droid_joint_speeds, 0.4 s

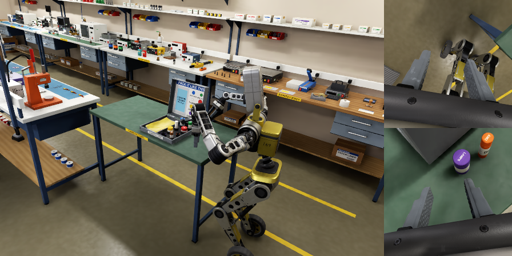R joints 89 82 -91 88 121 -59 -51, 491 -408 102, 45 48 -75, 73 -69 0, 47. L joints 145 79 -108 120 118 -115 61, 290 339 251, 0 0 -100, 26 -97 0, 51. Torso joints 317. Base. Camera -232 1607 1019, 36 -82 -44, -90 -42 5

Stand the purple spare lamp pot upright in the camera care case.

[0.06, -0.40, -0.18, -0.56, 0.31, -0.03, -0.39, 0.57, 0.01, 0.00, 0.00, 0.00, 0.01, -0.01, 0.00, 0.54, -0.003, 0.000, 0.000, 0.000]
